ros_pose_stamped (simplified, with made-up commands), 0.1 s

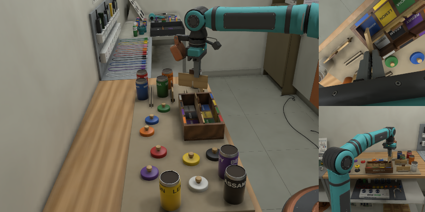R 700 -135 1023, 0 0 -100, 12 99 0, 4. Camera 497 961 1466, 29 -84 -47, -95 -30 -5
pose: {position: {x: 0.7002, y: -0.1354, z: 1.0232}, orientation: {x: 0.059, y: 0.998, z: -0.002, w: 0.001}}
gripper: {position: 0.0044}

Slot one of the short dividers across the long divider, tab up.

pose: {position: {x: 0.6860, y: -0.1150, z: 1.0209}, orientation: {x: -0.046, y: 0.999, z: 0.000, w: 0.001}}
gripper: {position: 0.0000}
